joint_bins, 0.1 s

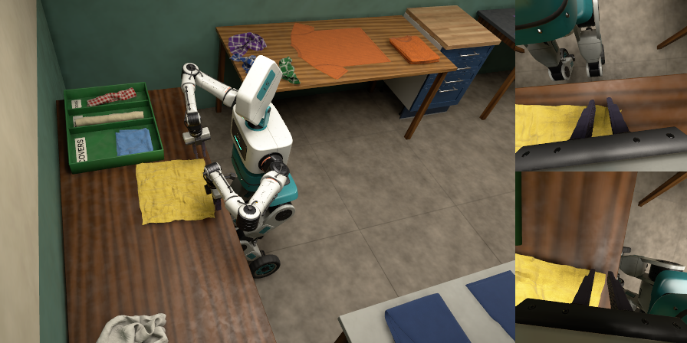R joints 107 49 -105 134 105 -81 -8, 279 -169 39, -15 0 -99, -99 1 15, 30. L joints 104 48 -102 133 103 -83 85, 286 166 41, -13 0 -99, -4 100 1, 28. Torso joints 260. Base. Camera 690 1252 1606, -32 -59 -74, -93 34 12

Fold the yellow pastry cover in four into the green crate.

134 129 129 127 133 127 126 63 131 129 132 127 133 124 119 56 128 128 128 128
